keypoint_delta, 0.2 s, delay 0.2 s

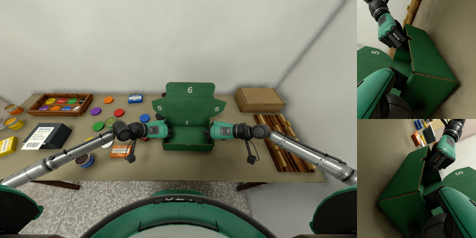R 156 519 291, -15 88 45, -99 -17 0, 5, tips 14 38 123, 23 58 124, 7 59 125, -10 43 56, -22 41 51. L -67 519 300, 15 86 49, -99 16 1, 5, tips 15 -37 124, 22 -57 124, 7 -58 125, -10 -43 56, -22 -42 51. Base. Head 0 49. Camera 1345, 0 80 60, 100 0 0

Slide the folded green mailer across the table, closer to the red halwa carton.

R507506482495500500506501500t501507498i499496498m499494497r500500501l500500500 L507507484505499499495500499t502490497i500503499m499506497r500500500l500500500 B500500500 E499500
